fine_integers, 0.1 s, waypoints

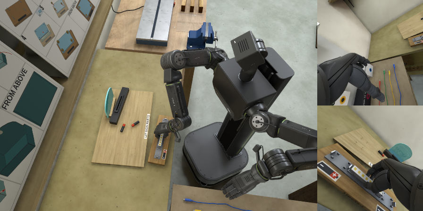R 486 5 43, 1 0 -100, 83 -56 1, 10, tips 13 28 104, 20 51 104, 5 50 104, -9 36 47, -18 35 43. L 360 411 315, 0 0 -100, -100 0 0, 81, tips 13 10 103, 18 -89 104, 3 -90 105, -11 -90 102, -24 -88 86. Camera 714 519 1267, -20 -49 -85, -92 39 -1
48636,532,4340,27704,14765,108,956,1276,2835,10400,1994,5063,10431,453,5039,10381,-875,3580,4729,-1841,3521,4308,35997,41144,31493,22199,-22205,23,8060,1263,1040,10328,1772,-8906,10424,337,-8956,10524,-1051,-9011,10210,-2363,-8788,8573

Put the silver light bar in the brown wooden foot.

48633,545,2940,27723,14801,-37,0,1702,6032,8804,1752,3721,9941,403,3652,9729,-885,3605,4717,-1784,3430,4289,36188,41185,31443,22220,-22167,0,8060,1263,1041,10328,1772,-8906,10424,337,-8956,10524,-1051,-9011,10210,-2363,-8788,8573
